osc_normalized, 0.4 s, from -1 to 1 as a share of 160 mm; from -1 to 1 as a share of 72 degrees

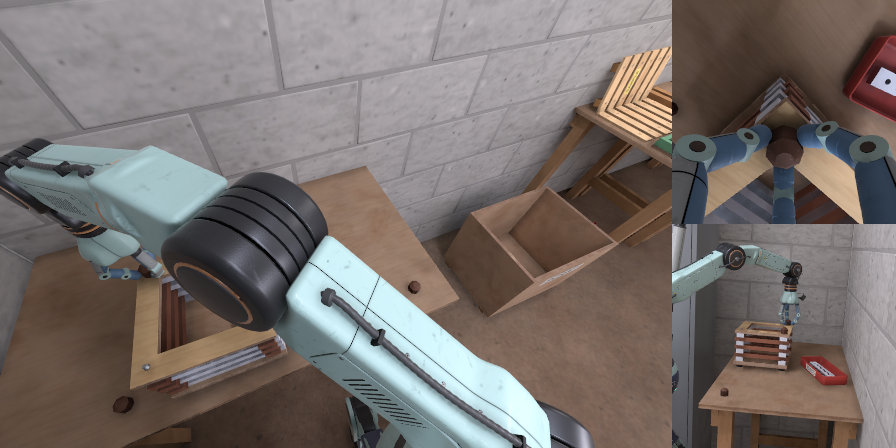R 388 512 186, 0 0 -100, 43 -90 0, 25, tips 0 -20 146, 18 10 146, -18 10 146. Base. Head -13 53. Camera 47 194 681, 59 -13 -80, -22 -98 0

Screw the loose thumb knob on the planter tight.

[0.000, 0.000, 0.005, 0.002, 0.001, 0.074, 0.42, 0.000, -0.059, 0.005, 0.052, 0.031, 0.008, -0.062, 0.034, 0.004, 0.000, 0.000, 0.000, 0.000, 0.000]
